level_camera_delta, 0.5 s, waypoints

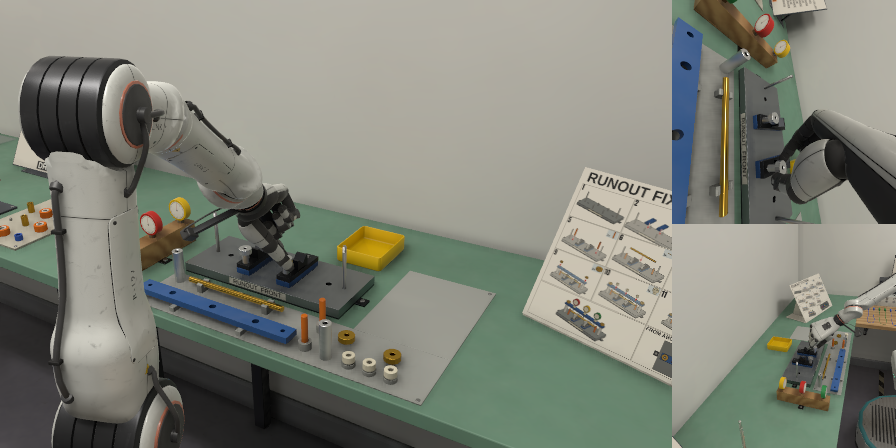R -103 590 1117, 46 88 15, -26 -3 97, 9, tips 20 46 176, 22 88 178, 10 64 89, -14 61 80, -31 59 72. Base. Camera 651, 0 42 91, 100 0 0

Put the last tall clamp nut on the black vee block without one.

R499500500500500500509t500493500i500505500m500499501r500500500l499500500 B500500500
